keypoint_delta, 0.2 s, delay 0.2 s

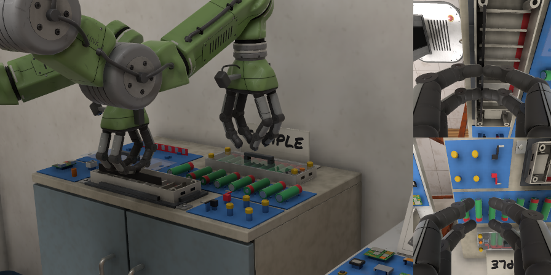R 71 309 1199, 0 100 0, -77 0 64, 19, tips 18 -17 146, 18 17 147, -18 17 147, -18 -17 147. L -170 389 1283, 0 100 0, 64 0 76, 0, tips 18 7 130, 18 -7 130, -18 -7 131, -18 7 131. Base. Camera 427, -1 24 97, 100 4 0

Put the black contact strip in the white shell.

R500500500497500503504500498t500500501i500500500m500500500r500500500 L494510494504501503498501496t500494496i500511493m500511494r500489493 B500500500
